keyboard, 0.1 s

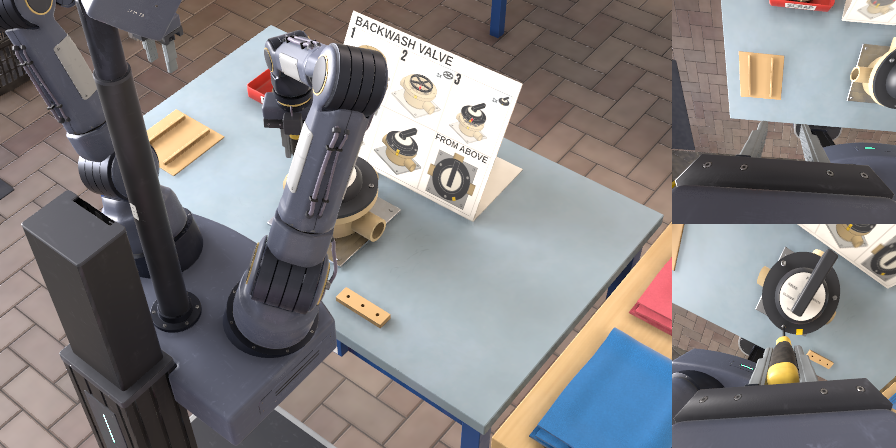R -135 1286 1397, 0 100 0, 100 0 -10, 29. L -408 1233 1617, 0 100 0, 76 0 -65, 46. Base. Camera 1540, -4 73 68, 100 5 0

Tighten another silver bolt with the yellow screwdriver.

R> a1 e13 x29
